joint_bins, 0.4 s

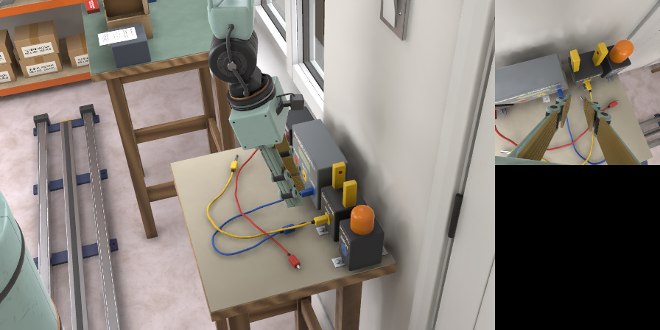R joints 67 55 127 40 -19 8, 218 -626 892, -11 -27 -96, -91 41 -1, 36. Torso joints 327. Camera -681 -359 1758, 75 -15 -65, -25 -97 -7

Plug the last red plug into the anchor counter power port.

128 128 127 182 130 129 52 128
